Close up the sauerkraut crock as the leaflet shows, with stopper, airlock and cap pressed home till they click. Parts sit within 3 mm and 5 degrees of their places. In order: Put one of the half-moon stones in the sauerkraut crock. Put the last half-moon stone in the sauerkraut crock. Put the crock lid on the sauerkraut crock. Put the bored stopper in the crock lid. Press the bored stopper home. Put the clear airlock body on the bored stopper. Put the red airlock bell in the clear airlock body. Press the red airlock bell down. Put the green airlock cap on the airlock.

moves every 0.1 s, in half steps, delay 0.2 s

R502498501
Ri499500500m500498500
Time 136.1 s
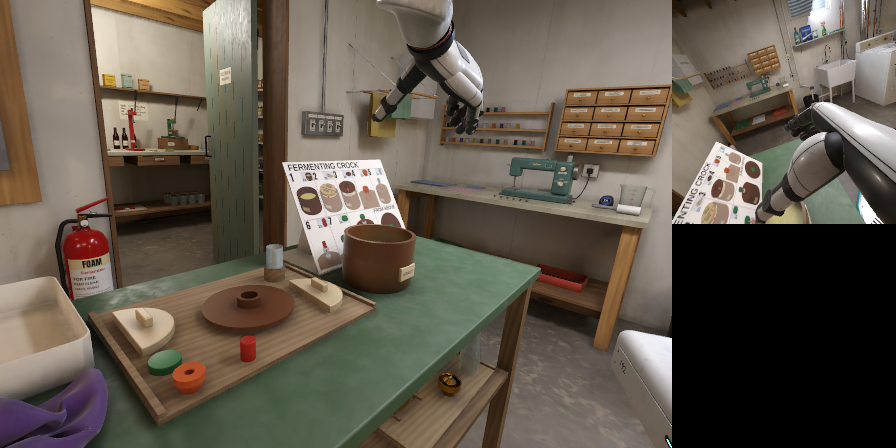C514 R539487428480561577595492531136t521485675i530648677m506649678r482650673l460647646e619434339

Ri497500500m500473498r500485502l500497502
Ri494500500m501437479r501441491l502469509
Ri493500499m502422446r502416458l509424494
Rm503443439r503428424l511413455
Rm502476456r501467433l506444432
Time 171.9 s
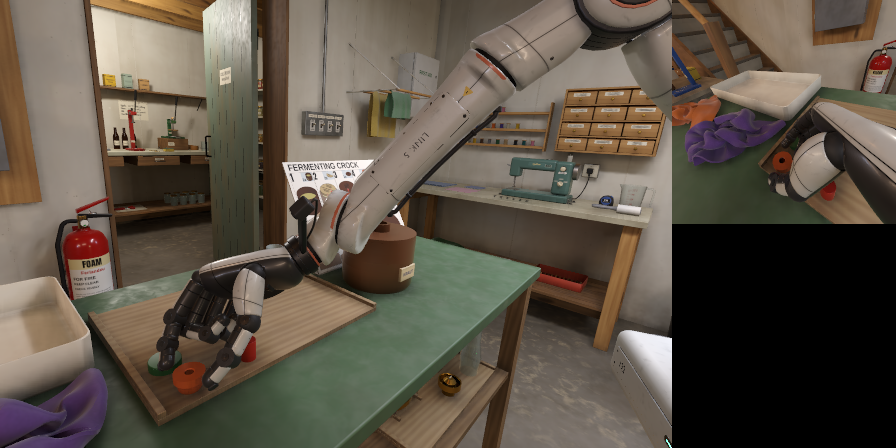C514 R455574347473572436408500540033t521529676i521604678m509561605r486557594l470555584e574458355

hold
R502498501t500502500i500498500
R501498503t500505500i500495500
R503498505
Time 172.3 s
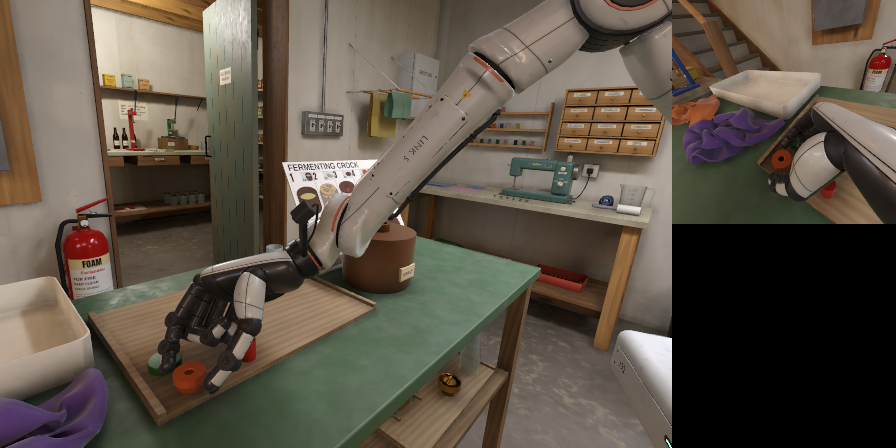C514 R455575347472572436408500540033t521529676i521604678m509561605r486557594l470555584e574458356

Rt500504500i500495500
Rt500503500i500495500
Rt500503500i500495500
Rt500503500i499495500
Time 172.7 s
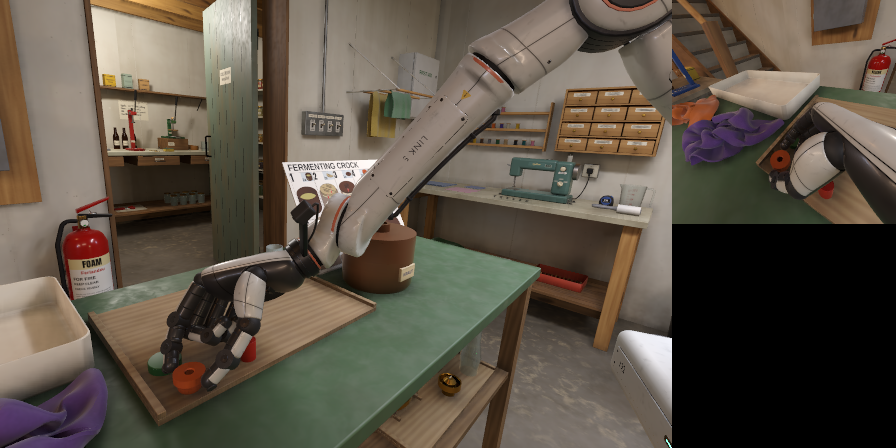C514 R455575348472572436408500540025t521534676i522600678m509561605r486557594l470555584e574458356

Rt500503500i499495500
Rt500504500i500495500
Rt500501500i500497500
Rt500505499i501493498m500500498r500500498l500500498
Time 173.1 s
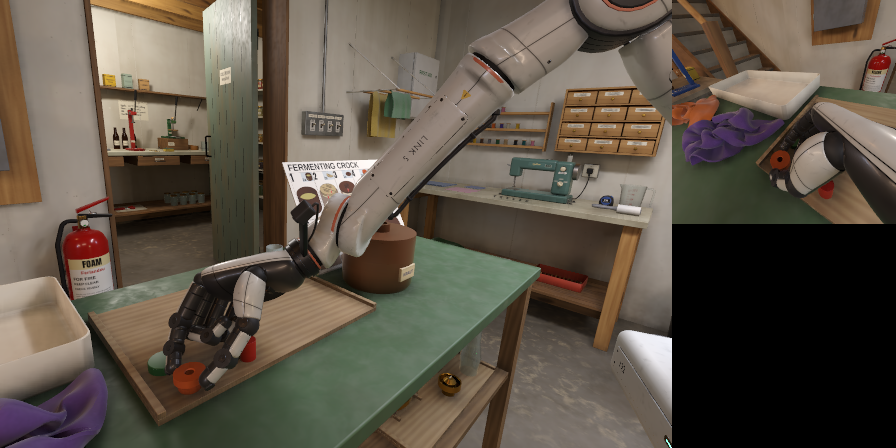C514 R455575348472572436408500540021t521536676i521595678m509561605r486557594l470555584e574458356

Rt501510498i502489497m500499495r500500496l500500496
R502496501t501512497i502488496r500500496l501500496
R504482501t501514497i501488497m500500495r500500496l501501496
R506464506m500500495r500500496l501501496
R519448521502504501500r500500496
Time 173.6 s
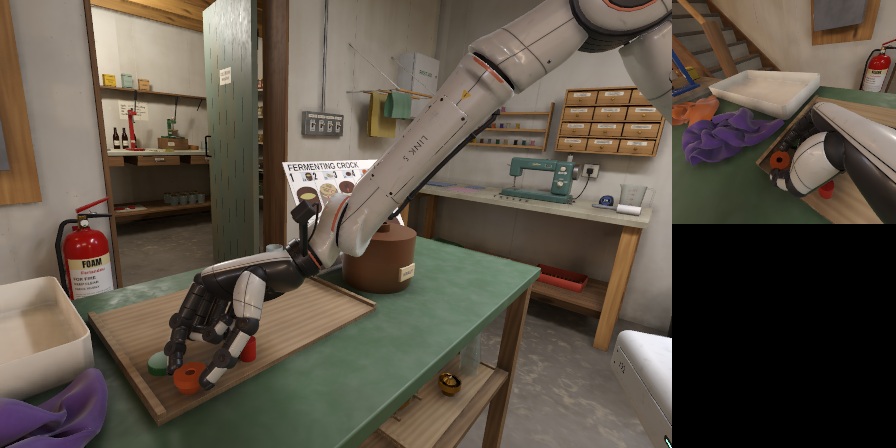C514 R455575348472572436408500540018t521537677i522592678m509561601r486557591l470556581e574458356

R533440540500510500500i502488497m500500496r500501496l500501497
R549440558500514500500m500500496r500501496l500501497
R556448568500514500500
R560454574500514500500m500501496r499501496l500501497
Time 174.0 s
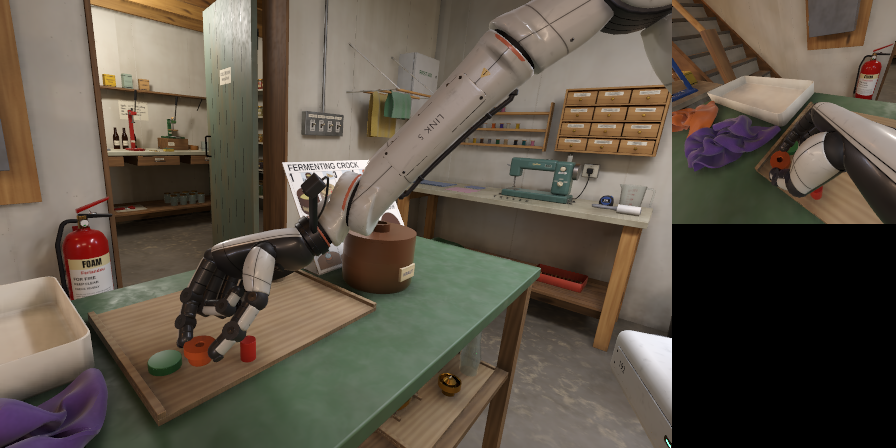C514 R458567351470572437409500542018t521538676i521593678m509561596r486557586l470557577e582452355

R562460575499516497500
R563462577499516497500
R563466577500516500500m500502498r500502498l500501499
R565468580500518500500
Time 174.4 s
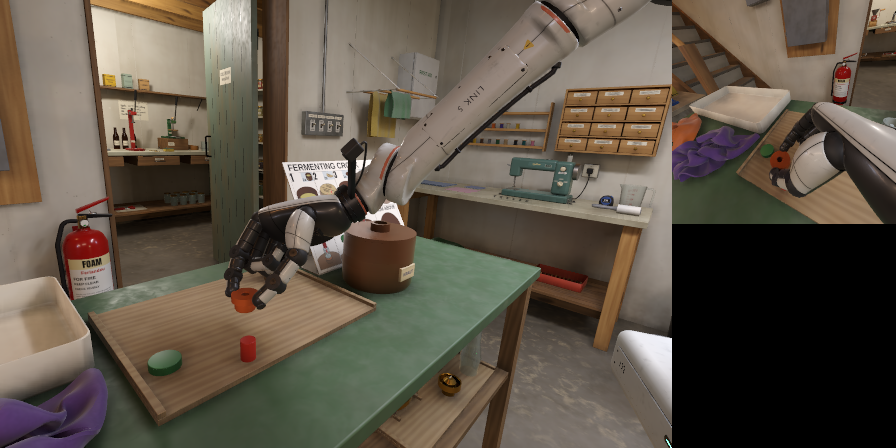C514 R471554369462572442416500555018t521538676i522593678m510562591r486558581l469558573e595444355

R565470580501518498500
R563472579501518498500
R565474580501518498500
R565474580501518498500
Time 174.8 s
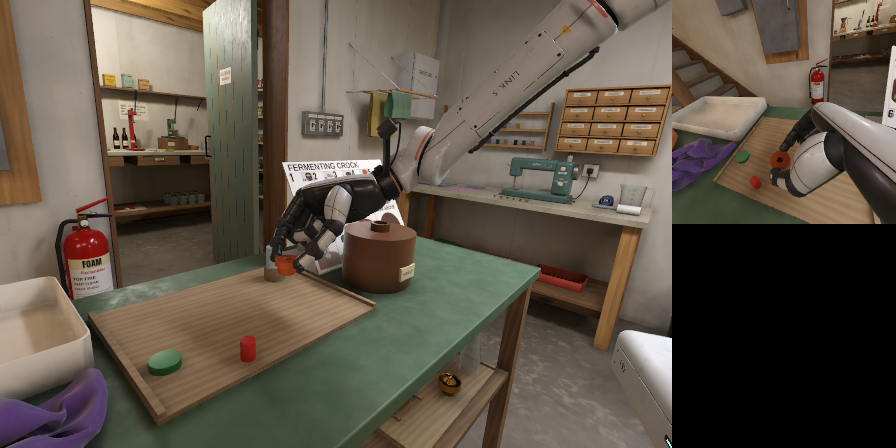C514 R484547386454572448425499566019t521538676i522593678m510564589r486560580l469559572e606439354

R565476580500520500500
R565478580500520500500
R566480582501518498500
R565482580501518498500
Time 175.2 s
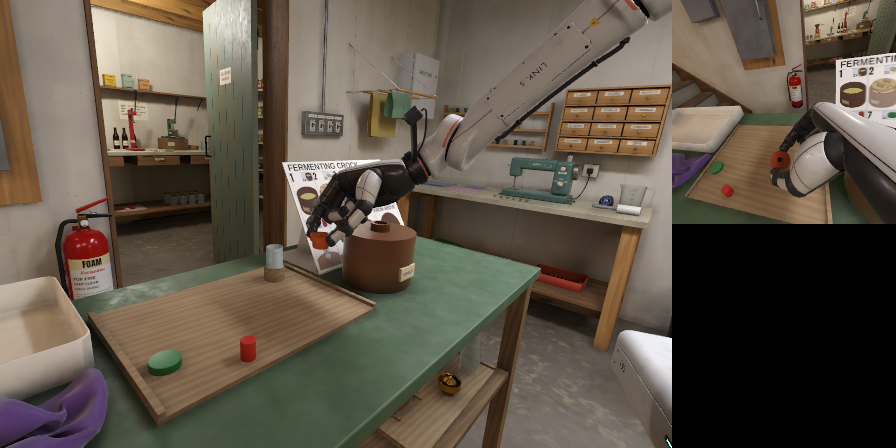C514 R495542402448572454434500575019t521538676i522593678m510564589r486560580l469559572e615437353

R566482582501518498500
R565486580501518498500
R563488579500516500500
R561492578500516500500
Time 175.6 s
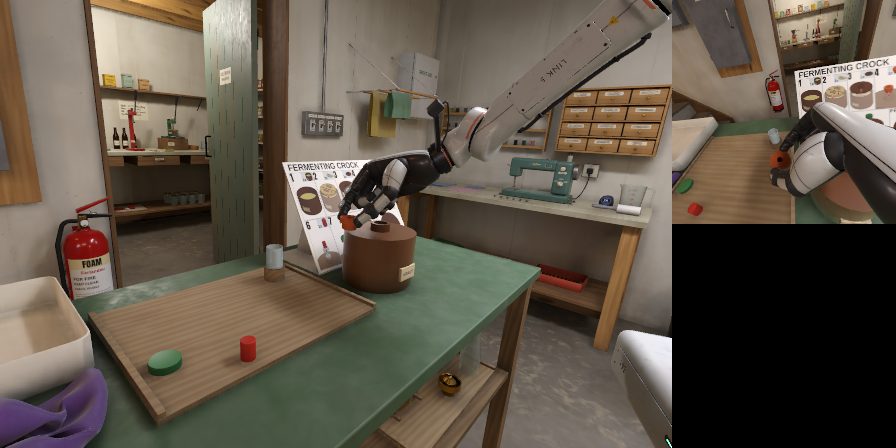C514 R511538423441572463446500584019t521538676i522593678m510564589r486560580l469559572e620436353

R558496573501516498500
R549502562501512498500
R539510548500508500500
R522514528500506500500
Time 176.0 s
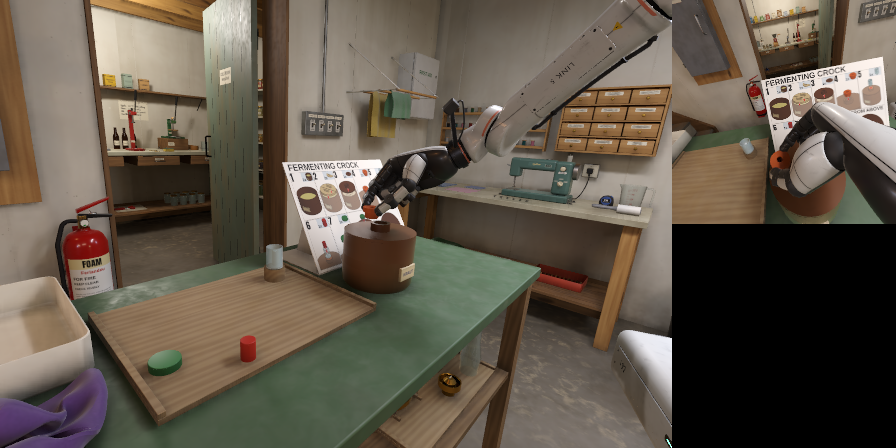C514 R523536441437572470457500590019t521538676i522593678m510564589r486560580l469559572e622436355

R509516511
R503510503
hold
R501498498
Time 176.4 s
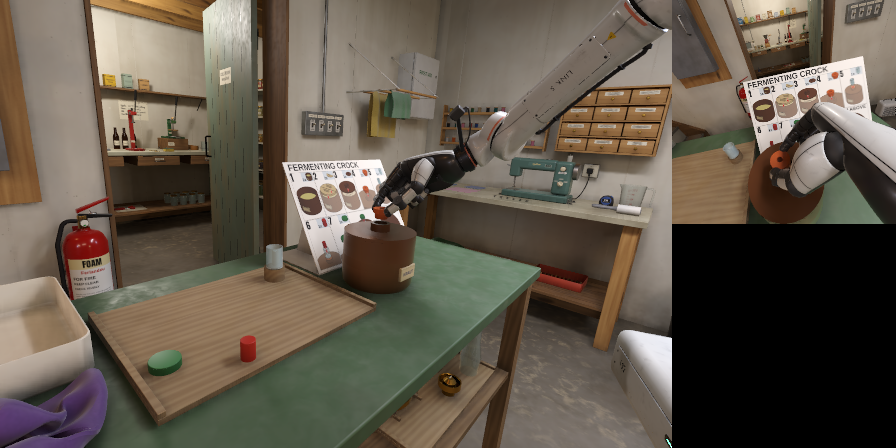C514 R529539448436572472461501592019t521538676i522593678m510564589r486560580l469559572e622437359

hold
hold
hold
R501500498
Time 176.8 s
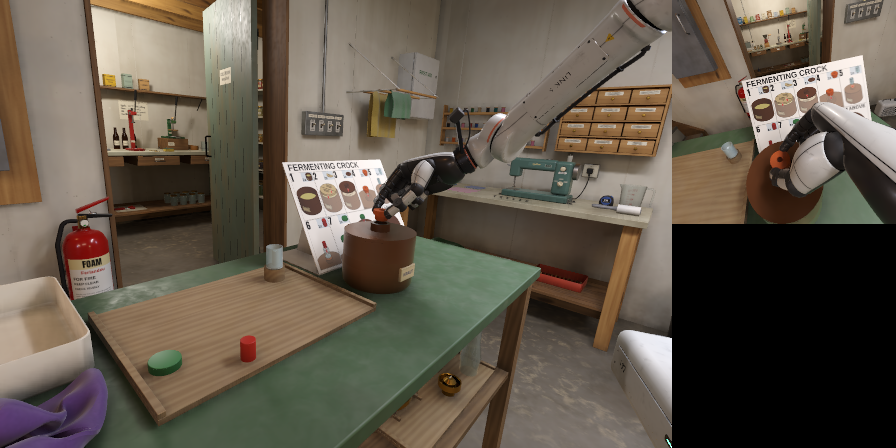C514 R529539448436572473461500592019t521538676i522593678m510564589r486560580l469559572e622437360

R499504497
R499512497
R500518500
R502518501
R503516499
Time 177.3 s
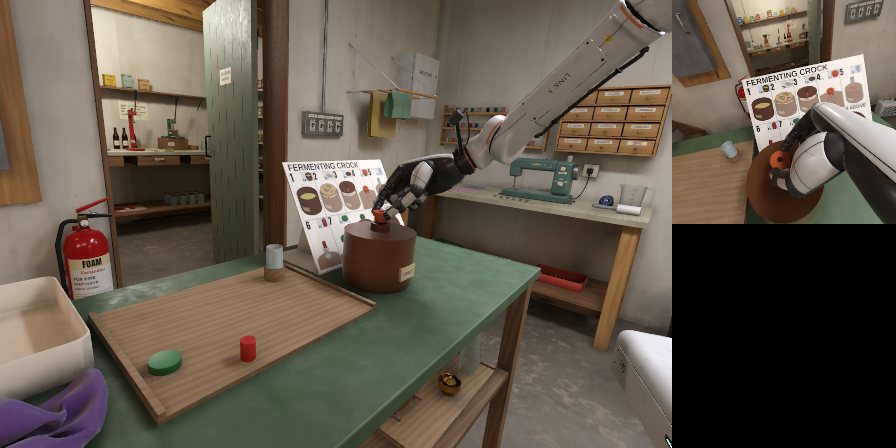C514 R528541448436572473461500592019t521538676i522593678m510564589r486560580l469559572e621437360

R501508498
hold
hold
hold
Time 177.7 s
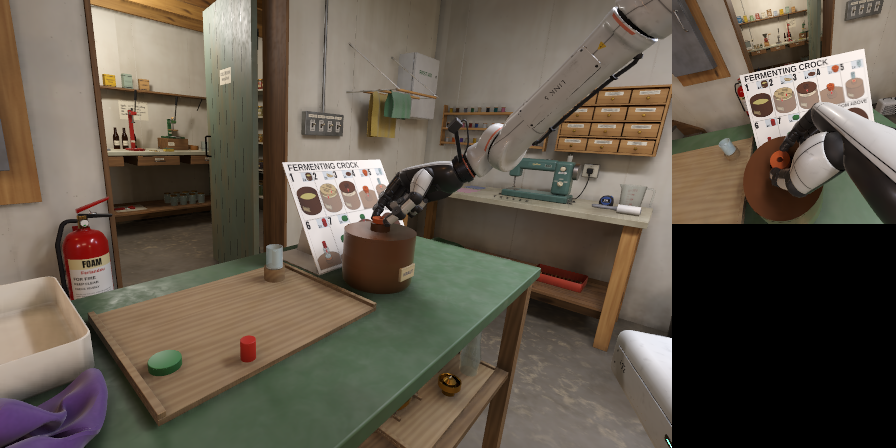C514 R529544448436572473461500592019t521538676i522593678m510564589r486560580l469559572e620438362

hold
R501500498
hold
R499500497
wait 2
Rt501510498i501491498r500501499
R501498498t500503499i500497499r500501500
Rt500499500i500501500r500499500
Ri500501500r500499500
Rt500498500i500501500
R501496498t500497500i500502500
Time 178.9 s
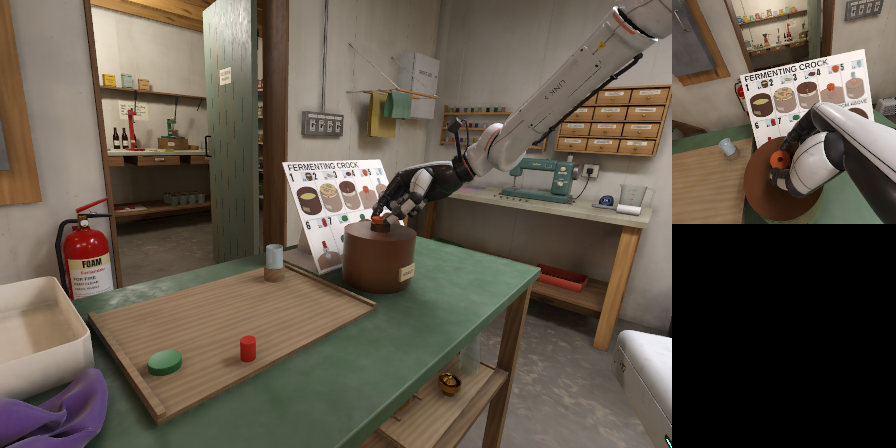C514 R528544448436572473461500592020t521538676i521594678m510564589r486561580l469559572e620438362

R501482496t500494500i500506500m500499503r500500502l500499502
R506468489t500496500i500506500m500499508r500499502
R513472473m500497511r500498508l501497507
R517486459m499498510l501499504
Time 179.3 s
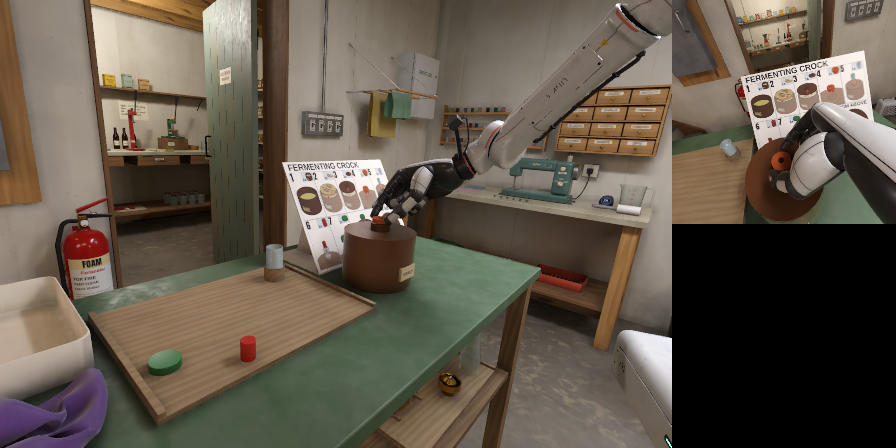C514 R529542448436572473461500592027t521533676i521599678m510563591r486560581l469559573e621438361

R514500464m499500508l501498508
R510510476m500500503r499500503l501499506
R506518489m500501503r499500503
R503518497i500499500r500500503
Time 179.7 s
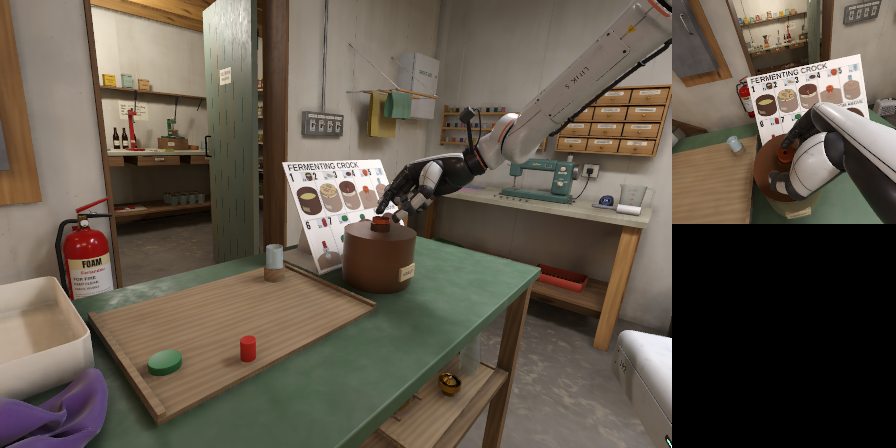C514 R532540441436572473461500592029t521532676i521602678m509561603r486558588l469556581e624435354

R502518501r500500503l500500501
R503524499m500500501r500500503
R503532497m500500501
R503540497
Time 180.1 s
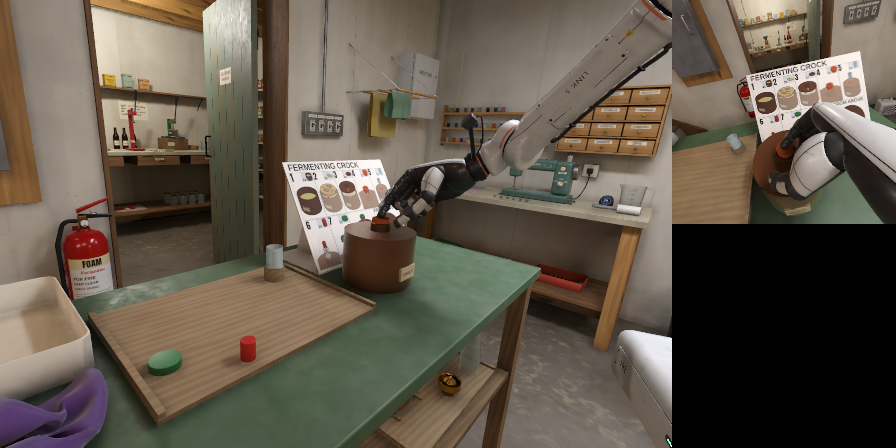C514 R532542441435571473461499592028t521532676i523600678m509562605r486557592l470556584e624436355

R502538494i497503500
hold
Ri496505501
Ri495506501
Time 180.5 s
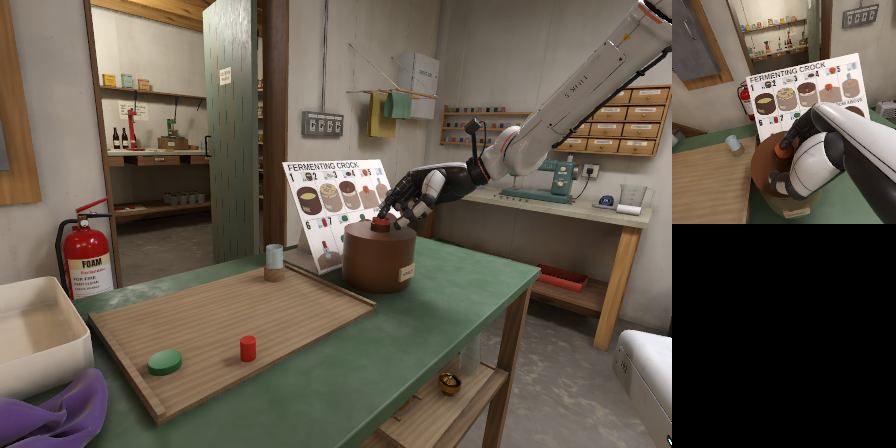C514 R533543441433570475461496592027t521531676i525598677m509562605r486557593l469556584e623436356

R498532493t500501500i495504501
R496516492t501503500i497502501m500500499
R496498492t501508499i498497500m500500496r500500497l501500497
R496482494t501512498i499491498m500499495r500500496l501501496
R491470495t500498500i498501500m500500501r500500501l501500501
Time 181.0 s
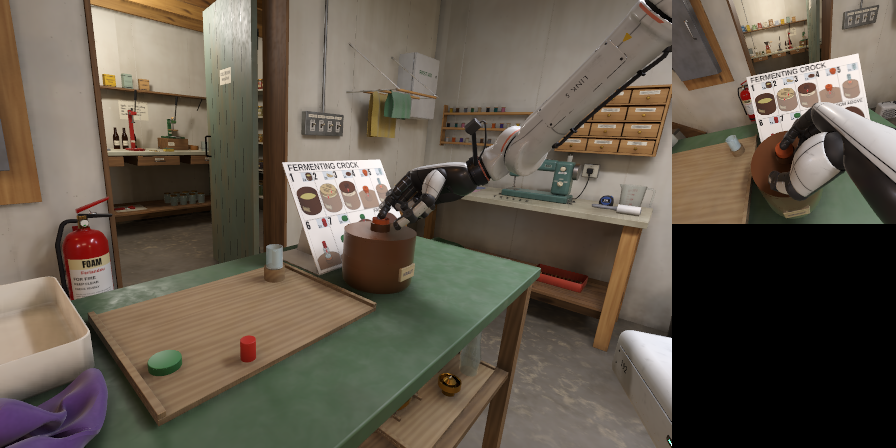C514 R532543441434571475461496592027t521532676i524599678m509562605r486557593l469556584e624436356

R478462497499502497500
R459468497501504496500i499507501l500500503
R432478497501510496500l500500501
R411490494499516496500
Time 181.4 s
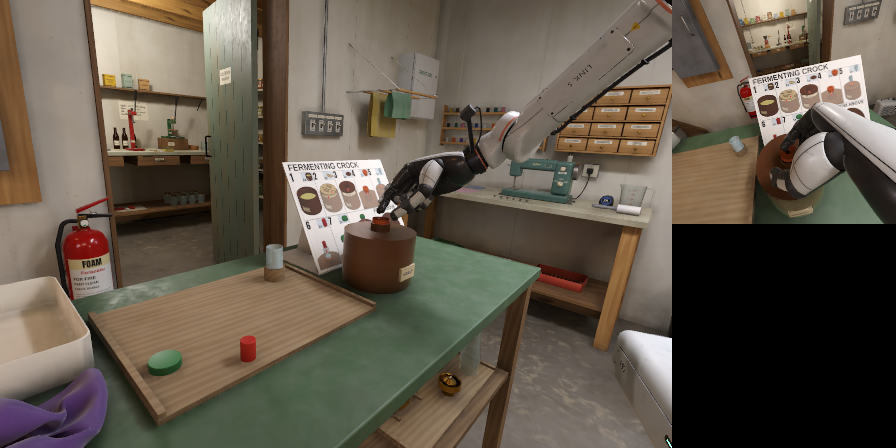C514 R530537440436572473462500592023t522536676i521599678m509561604r486557593l470556584e625435352

R404502492497520495500
R401508493497524497500
R401514493498528499500
R406520493500530500500
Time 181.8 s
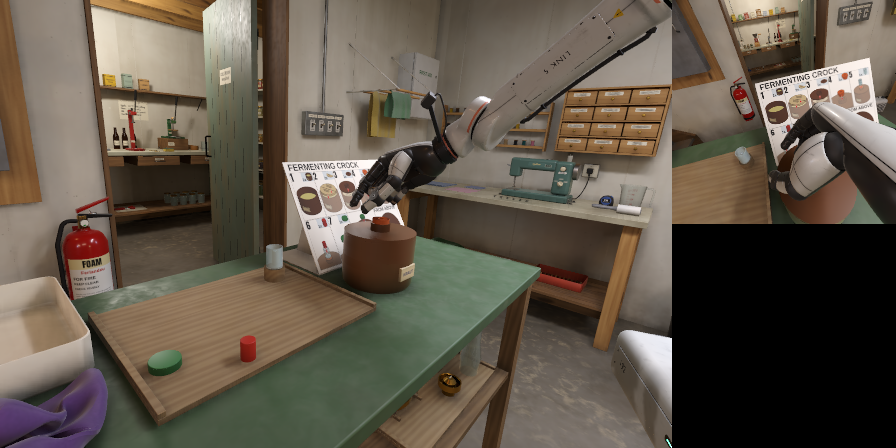C514 R515535439436574478469502595027t521533676i522601678m509562605r486557594l470556585e620436352

R404524490499532502500
R404528490501532503500
R406536493504532506500
R414546493506530506500
